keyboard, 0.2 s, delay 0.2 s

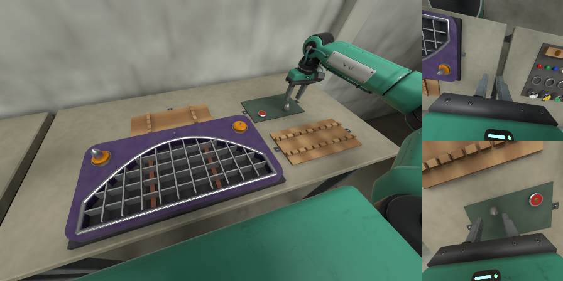R 366 411 596, -1 100 0, -98 -1 -20, 45. L -566 236 126, 0 100 0, -95 0 -30, 22. Base. Head -17 50. Camera 1344, 0 77 64, 100 0 0

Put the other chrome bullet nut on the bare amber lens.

R> f1
